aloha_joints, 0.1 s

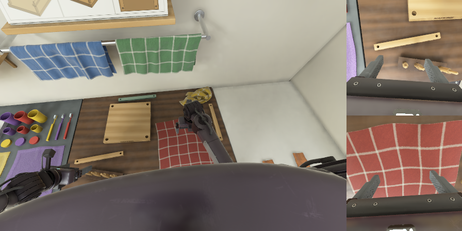R joints -4 1 -14 95 -1 -92 15, 422 -134 843, 0 0 -100, 0 -100 0, 110. L joints -54 30 36 124 -55 -29 48, 282 386 914, 41 -9 -91, -21 -98 0, 90. Torso joints 863. Base. Head -8 60. Camera 119 -7 1557, 49 -7 -87, -14 -99 0
[-0.937, 0.531, 0.625, 2.157, -0.965, -0.508, 0.832, 0.82, -0.061, 0.015, -0.246, 1.662, -0.014, -1.599, 0.261, 1.00, 0.863, 0.000, 0.000, 0.000, -0.138, 1.049]

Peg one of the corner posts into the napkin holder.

[-0.934, 0.498, 0.621, 2.153, -0.963, -0.516, 0.798, 0.46, -0.061, 0.015, -0.246, 1.662, -0.014, -1.600, 0.261, 1.00, 0.862, 0.000, 0.000, 0.000, -0.138, 1.049]
